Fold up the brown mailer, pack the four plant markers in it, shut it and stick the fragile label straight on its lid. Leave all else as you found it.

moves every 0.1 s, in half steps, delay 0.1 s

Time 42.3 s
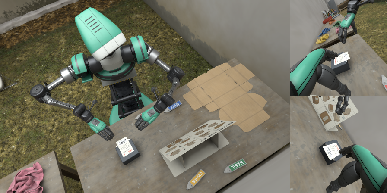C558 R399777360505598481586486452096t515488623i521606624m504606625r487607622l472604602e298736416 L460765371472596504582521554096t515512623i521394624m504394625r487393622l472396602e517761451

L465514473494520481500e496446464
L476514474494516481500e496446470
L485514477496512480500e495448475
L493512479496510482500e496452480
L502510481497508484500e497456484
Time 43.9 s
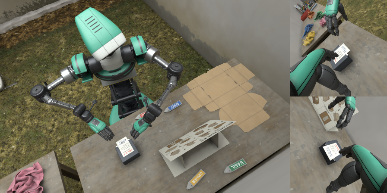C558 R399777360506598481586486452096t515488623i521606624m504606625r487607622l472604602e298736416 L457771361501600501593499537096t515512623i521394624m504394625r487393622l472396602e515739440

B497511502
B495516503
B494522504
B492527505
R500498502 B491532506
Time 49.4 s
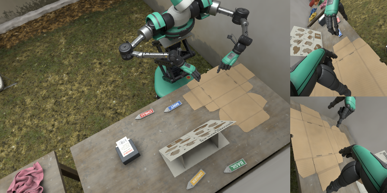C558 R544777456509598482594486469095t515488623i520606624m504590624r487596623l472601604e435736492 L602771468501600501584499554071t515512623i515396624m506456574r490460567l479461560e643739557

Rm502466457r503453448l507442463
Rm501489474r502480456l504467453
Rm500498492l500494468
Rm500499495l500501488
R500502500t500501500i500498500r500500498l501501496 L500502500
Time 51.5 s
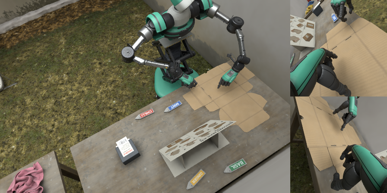C558 R544808457510598482594485469026t516519607i516575608m506543574r490540567l479539559e436744491 L607805458501600501583499555071t515512623i515396624m506456574r490460567l479461560e635752551

hold
R503516503 L502522510
R508536507 L504544520
R508546507 L506552519
R508540507 L504542511
R505530503 L501534504
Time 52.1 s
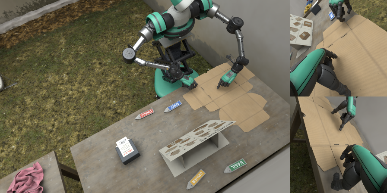C558 R545815458509598482594485469026t516519607i516575607m506543574r490540567l479539559e438747490 L608813461501600501583499555071t515512623i515396624m506456574r490460567l479461560e636756553

R502522502 L499532504
R502514500 L498532502
L500532502i501498499
Rt502499501
Rt503499501 Lt502498501
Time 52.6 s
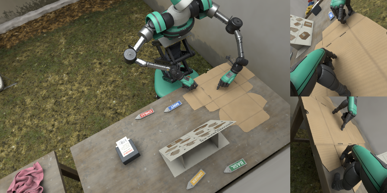C558 R545817459509598482594485469025t514519606i516575607m506543574r490540567l479539559e439748490 L607814461499600498583501555072t514514622i514396624m506456574r490460567l479461560e636757554

R502512498 Li502497499
R509510504t503499501 L502534502i503496499
R516508509 L502538502t502497501
R521508510t504498501 Lt503497501i503496499
R518508506e510502492 Lt502497501
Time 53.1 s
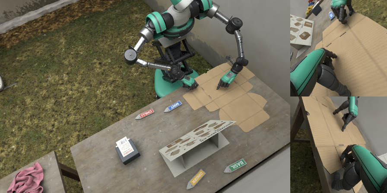C558 R547817460509598482594486469026t515519606i516575607m506543574r490540567l479539559e441749489 L608814461499600498583502555073t515514622i515395624m506456574r490460567l479461560e636757554

R515506505t504499501 Lt502496502
R515506505 Li502497499
R513506505t507501500
hold
Rt508502500 Lt502495502
Rt509502499 Li503495499
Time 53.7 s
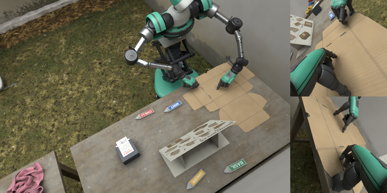C558 R548817460509598482594486469028t513516607i516575607m506543574r490540567l479539559e442749488 L608814461499600498583502555073t515514623i515395624m506456574r490460567l479461560e636758554

Rt510503499
R511504504
R511502504t511504499 Lt502495502
R511494504
R511486506t511505498 Li502497499
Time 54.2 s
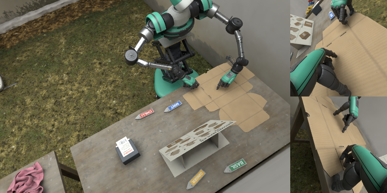C558 R548817461509598482594486470028t518516607i516575607m506543574r490540567l479539559e441748488 L608814461500600498583501555076t515515622i516391622m506456574r490460567l479461560e636758554

R513476503 Li501500500
R515470505 Lt503492503
R518466506t505506497 Li500502501
R522468508 Lt503491503
R524472509t504505498 Li500503501
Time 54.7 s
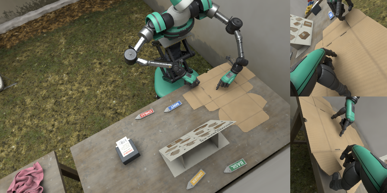C558 R550809461509598482594485469026t519519606i516575607m506543574r490540567l479539559e441747488 L608814461500600498583501555076t514514622i516391622m506456574r490460567l479461560e636757554

R522476508504498499500 Lt504490503i501504501
R498492500516492497500t503503499 Li500505501
R471510490525488493500t502503499 Li500506502
R462530486519490484500t501501500 Lt504489503
R470542492508494478500t498499501 Li500509503
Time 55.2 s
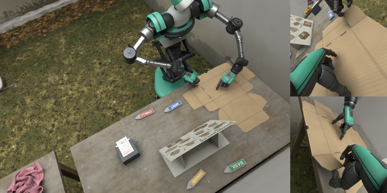C558 R547808462516598494595483474022t521522605i516575607m506543574r490540567l479539559e437744490 L608814461500600499584501555076t515514622i516390622m506456574r490460567l479461560e636757554

R482550502500500482500t496497501 Lt504489504i500512504
R493542506498504490500t496497501 Lt504488504i500514505
R500526502499502496500t497498501 Li500516505
L501538504505500497500t504487504i500517505
R501504496 Lt504486504i500517504
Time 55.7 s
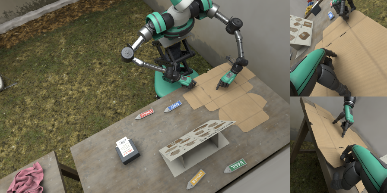C558 R545816463525597493593474474025t517519606i516575607m506543574r490540567l479539559e435746493 L607814461500600498584501555076t515515622i515392623m506456574r490460567l479461560e636757554

Rt499499500 L503538503t505486504
Lt505485504
hold
R503504495 Lt505484505
R503508493 Lt505483505
R503508493
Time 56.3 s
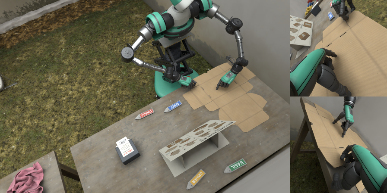C558 R545816463525597493593474474026t516518606i516575607m506543574r490540567l479539559e435746493 L607814461500600498584501554076t515515622i515392623m506456574r490460567l479461560e636757553

Lt505482505
hold
Lt505482505
Lt505481505
hold
Lt505481505i501517505
Lt505481505
R508508500502502500500 Lt505480505
R520508508500508500500
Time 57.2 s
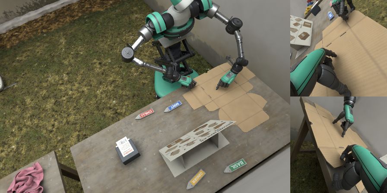C558 R545816463525597493593474474026t516518606i516575607m506543574r490540567l479539559e435747493 L608814461500600498584501555074t515513622i515392623m506456574r490460567l479461560e636757553

R532508518500514500500
R542506524500518500500
R544506525502522500500 Lt505480504
R551506526502524498500t502500500
R553504528500528498500 Lt505479504
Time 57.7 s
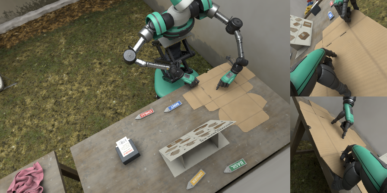C558 R553816468523597490589475461026t514519606i516575607m506543574r490540567l479539559e440754491 L608814461500600499584501555074t515513623i516392623m506456574r490460567l479461560e636757553

R557502529500532498500t503500501e552552487
R557498529500532498500t503499501e558550485
R555490529497524497500
R550478524497514497500t504500500
R544460505t504501499 Li500517504
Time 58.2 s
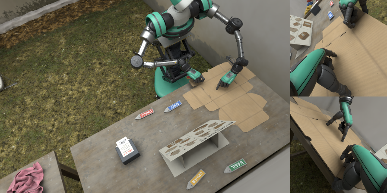C558 R565816475521596484577473442027t516517608i516575607m506543574r490540567l479539559e453766488 L608814461500600499584501555074t516513623i516392623m506456574r490460567l479461560e636757553

R535448484500508498500 Lt504479505
R528446467500514500500t501502498
R527452453500520500500t500503498
R529462445500524500500
R530474438500526500500t499503498e548498484
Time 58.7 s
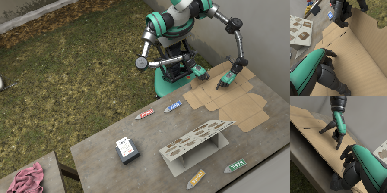C558 R572804470520596481570472434028t518517607i516575607m506543574r490540567l479539559e461766484 L608814461500600499584501555073t515512623i515392622m506456574r490460567l479461560e635757553

R531486436500528500500t499503498e550500485
R533500434500528500500t499504498e553504489 Lt504480505
R533512436500524500500t498504498
R532524440500518502500 Lt504482504
R529542445
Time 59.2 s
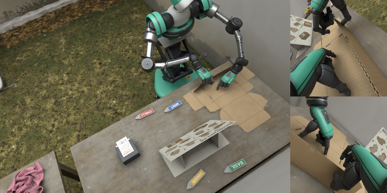C558 R578802456516596477554472420026t517519606i516575607m506543574r490540567l479539559e473767482 L608813461500600498583501555070t515509624i512392622m506456574r490460567l479461560e636757554

R525544454500504500500 Lt505487503
R513526473 Lt505488503i503512504
Rt501500500
Lt505490502i505512503
R505516487 Lt506491502
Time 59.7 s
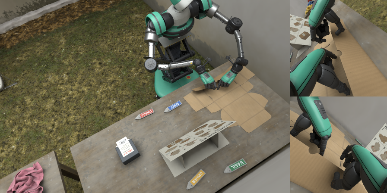C558 R581807450515596477552473419025t517520605i516575607m506543574r490540567l479539559e475768482 L608813461501600498583501555066t514508624i513397624m506456574r490460567l479461560e635757553

Rt501500500 Lt506491502i506511503
R503510493500500502500t499495503i499504502 Lt506492502
R495490507505500505500t496488512i499510510 Li506512503
R485474524510500508500t494481518i499515518 Lt506493502
R477462536512500508500t495479515i500513514 Lt505493502
